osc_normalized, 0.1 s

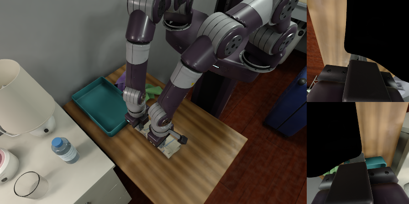R 465 -48 85, -1 0 -100, 100 0 -1, 2. L 463 72 84, -1 0 -100, -100 1 1, 6. Base. Camera 706 275 790, -43 -42 -80, -68 73 -2

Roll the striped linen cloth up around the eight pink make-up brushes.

[0.032, 0.001, -0.047, 0.000, 0.000, 0.000, 0.88, 0.032, 0.001, -0.047, 0.000, 0.000, 0.000, 0.88, 0.000, 0.000, 0.000]
